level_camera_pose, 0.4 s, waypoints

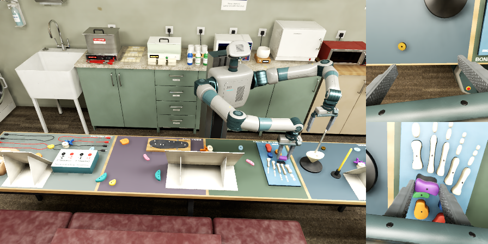R 652 1115 1096, -1 100 0, -100 -1 6, 52. L 910 1012 1254, 0 100 0, -99 0 -10, 128. Base. Camera 1178, 1 61 79, 100 -2 0
R663779524499600500400499506052 L727753564500600500401500490128 B500500500

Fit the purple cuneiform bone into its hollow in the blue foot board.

R663779524500600500400500505042
